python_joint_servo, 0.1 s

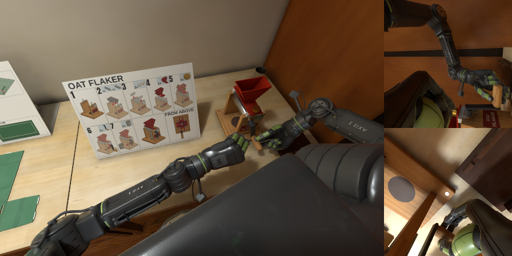R joints 122 123 -142 102 -74 71 -97, 236 -407 862, 25 93 -29, -7 -28 -96, 16, tips 16 30 124, 23 61 125, 7 62 125, -10 43 56, -22 42 51. L joints 35 4 -88 100 -19 -1 3, 237 -294 960, 45 -84 -31, 63 54 -55, 0, tips 21 -44 80, 18 -46 124, 6 -44 74, -10 -40 66, -23 -39 60. Torso joints 463. Base. Head -29 56. Camera 82 -37 1419, 49 -27 -83, -49 -87 0
right.servo_j([2.124, 2.139, -2.480, 1.787, -1.292, 1.231, -1.695])
right.gripper.move(0.016)
right.move_thumb(0.016, 0.030, 0.124)
right.move_index(0.023, 0.061, 0.125)
right.move_middle(0.007, 0.062, 0.125)
right.move_ring(-0.010, 0.043, 0.056)
right.move_little(-0.022, 0.042, 0.051)
left.servo_j([0.611, 0.072, -1.539, 1.746, -0.333, -0.017, 0.058])
left.gripper.move(0.000)
left.move_thumb(0.021, -0.044, 0.080)
left.move_index(0.018, -0.046, 0.124)
left.move_middle(0.006, -0.044, 0.074)
left.move_ring(-0.010, -0.040, 0.066)
left.move_little(-0.023, -0.039, 0.060)
torso.move(0.463)
base.move(0.000, 0.000, 0.000)
head.move(-0.507, 0.979)

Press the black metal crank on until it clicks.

right.servo_j([2.124, 2.140, -2.480, 1.787, -1.291, 1.232, -1.696])
right.gripper.move(0.002)
right.move_thumb(0.018, 0.052, 0.117)
right.move_index(0.022, 0.049, 0.121)
right.move_middle(0.006, 0.052, 0.122)
left.servo_j([0.568, -0.040, -1.526, 1.602, -0.352, 0.023, 0.036])
left.move_index(0.017, -0.047, 0.124)
left.move_middle(0.006, -0.043, 0.075)
left.move_little(-0.023, -0.038, 0.061)
base.move(0.000, 0.000, 0.001)
